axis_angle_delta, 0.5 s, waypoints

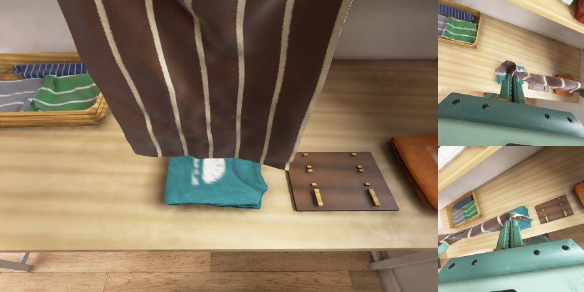R 384 -92 1252, 53 13 -84, -11 -97 -22, 2. L 387 124 1255, 52 -13 -84, -3 -99 13, 3. Base. Head 0 54. Camera 195 -1 1236, 58 0 -81, 0 -100 0

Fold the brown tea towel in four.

right position: 0.0 0.1 0.0; gripper: 0.5
left position: 0.0 0.1 0.0; rotation: -0.95 -0.28 0.12 0.1; gripper: 0.5
base: -3.6 11.6 -0.1
